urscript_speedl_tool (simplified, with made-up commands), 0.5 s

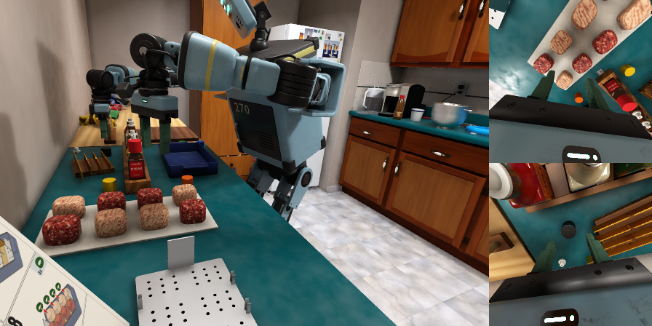R -544 280 1073, -2 100 1, 38 1 -93, 58. L -200 187 628, 0 100 1, -81 -1 58, 58. Base. Camera 378, 2 32 95, 100 -7 0

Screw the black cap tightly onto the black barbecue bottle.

right: speedl(in_tool([-0.001, -0.002, 0.050, 0.00, 0.00, -0.03]), a=5)
right: rq_move(120)
left: speedl(in_tool([0.000, 0.000, 0.000, 0.00, 0.00, 0.00]), a=5)
left: rq_move(120)
set_base([0.000, 0.000, 0.000])
